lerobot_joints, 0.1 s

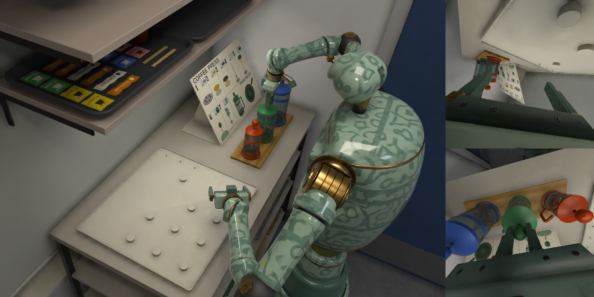R joints 114 68 -114 116 121 -97 75, 412 -338 208, 3 -3 -100, -2 100 -3, 25. L joints 18 59 -51 129 49 -28 10, 373 110 110, 48 -74 -47, 84 54 1, 110. Torso joints 393. Base. Camera 5 1010 1165, 30 -68 -66, -89 -46 6
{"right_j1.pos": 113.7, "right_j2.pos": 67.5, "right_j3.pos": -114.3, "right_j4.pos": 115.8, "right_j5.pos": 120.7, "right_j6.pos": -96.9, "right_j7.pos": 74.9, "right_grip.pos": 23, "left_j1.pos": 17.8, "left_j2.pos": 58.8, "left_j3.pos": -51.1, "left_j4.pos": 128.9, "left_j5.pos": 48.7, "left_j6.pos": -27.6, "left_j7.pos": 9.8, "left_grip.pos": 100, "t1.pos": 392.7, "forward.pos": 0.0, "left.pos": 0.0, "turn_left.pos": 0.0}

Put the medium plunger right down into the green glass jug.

{"right_j1.pos": 113.8, "right_j2.pos": 67.5, "right_j3.pos": -114.3, "right_j4.pos": 115.8, "right_j5.pos": 121.5, "right_j6.pos": -97.3, "right_j7.pos": 75.0, "right_grip.pos": 14, "left_j1.pos": 17.8, "left_j2.pos": 58.8, "left_j3.pos": -51.0, "left_j4.pos": 129.0, "left_j5.pos": 48.8, "left_j6.pos": -27.6, "left_j7.pos": 9.9, "left_grip.pos": 100, "t1.pos": 392.3, "forward.pos": 0.0, "left.pos": 0.0, "turn_left.pos": 0.0}
